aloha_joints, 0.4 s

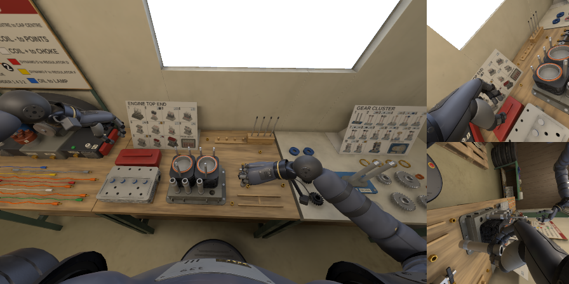R joints 11 51 -29 127 75 -56 -84, 409 -127 212, 57 23 -78, -39 92 -1, 18, tips 15 29 124, 24 62 126, 6 60 125, -10 42 56, -22 41 51. L joints 118 89 -115 116 90 -55 3, 469 372 353, 0 0 -100, -91 42 0, 24, tips 15 -27 124, 24 -67 125, 6 -67 125, -10 -40 66, -22 -39 59. Torso joints 812. Base. Head 2 49. Camera 127 2 740, 65 2 -76, 3 -100 0
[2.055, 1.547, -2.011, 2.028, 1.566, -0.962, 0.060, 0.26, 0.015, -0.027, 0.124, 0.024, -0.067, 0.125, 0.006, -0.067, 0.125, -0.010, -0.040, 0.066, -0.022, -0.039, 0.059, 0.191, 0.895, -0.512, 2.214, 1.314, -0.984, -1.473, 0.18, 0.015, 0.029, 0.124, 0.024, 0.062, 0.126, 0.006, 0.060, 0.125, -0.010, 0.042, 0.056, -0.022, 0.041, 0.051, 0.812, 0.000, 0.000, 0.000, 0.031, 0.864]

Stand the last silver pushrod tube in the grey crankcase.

[2.055, 1.548, -2.011, 2.029, 1.564, -0.962, 0.060, 0.26, 0.015, -0.027, 0.124, 0.024, -0.067, 0.125, 0.006, -0.066, 0.125, -0.010, -0.041, 0.066, -0.021, -0.039, 0.059, 0.289, 0.706, -0.683, 2.243, 1.191, -1.110, -1.429, 0.03, 0.016, 0.041, 0.121, 0.023, 0.055, 0.124, 0.006, 0.055, 0.123, -0.011, 0.042, 0.057, -0.021, 0.041, 0.051, 0.812, 0.000, 0.000, 0.000, 0.031, 0.864]
